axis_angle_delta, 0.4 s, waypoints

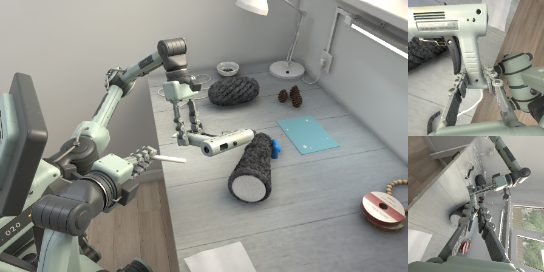R 321 230 280, -22 90 -39, 18 43 89, 9. L 286 433 179, 34 -27 -90, -17 -96 22, 36. Camera 687 -90 718, -43 64 -64, 84 53 -4

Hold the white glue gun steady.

right position: -1.3 1.2 -0.2; rotation: 0.16 -0.79 0.58 20.9; gripper: 0.0
left position: 0.4 -0.7 2.5; rotation: -0.31 -0.58 -0.76 9.5; gripper: 0.0
